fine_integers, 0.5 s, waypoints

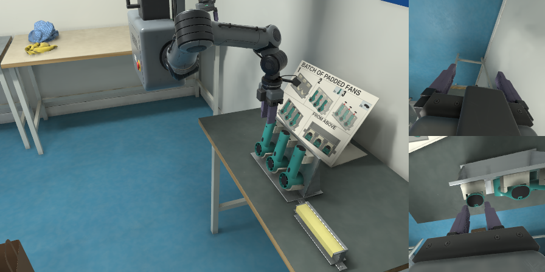R 288 -476 197, 2 1 -100, -3 -100 -1, 36. L 381 398 300, 13 -13 -98, 99 3 13, 94. Base. Camera -271 -1353 788, 28 78 -55, 94 -34 0
28801,-47553,19699,-31360,408,-253,3572,38113,39786,30010,20764,21122,-2,9400,0,0,0

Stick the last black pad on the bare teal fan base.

29491,-47549,20051,-31398,409,792,2023,38101,39783,30033,20763,21121,-3,9400,0,-1,0
